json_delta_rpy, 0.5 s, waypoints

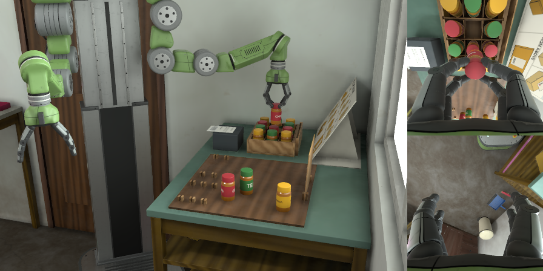R 462 -260 1021, 0 0 -100, 0 100 0, 126, tips 18 -74 147, 18 74 147, -18 74 147, -18 -74 147. L 138 639 995, 0 -1 -100, 55 84 0, 19, tips 19 17 146, 18 -17 146, -18 -16 146, -18 16 146. Base. Camera 1774 -181 1502, -90 28 -33, 30 95 -2

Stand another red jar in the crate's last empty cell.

{"right": {"position": {"x": -0.1, "y": 0.3, "z": 0.1}}, "left": {"position": {"x": -61.4, "y": 32.7, "z": -14.3}, "rotation": {"roll": 0.3, "pitch": 0.2, "yaw": 0.0}, "grip": 0.03, "thumb": {"thumb_x": -0.4, "thumb_y": -12.2, "thumb_z": -5.0}, "index": {"index_x": 0.0, "index_y": 18.4, "index_z": -7.5}, "middle": {"middle_x": 0.0, "middle_y": 16.7, "middle_z": -7.4}, "ring": {"ring_x": 0.0, "ring_y": -16.9, "ring_z": -7.4}}}
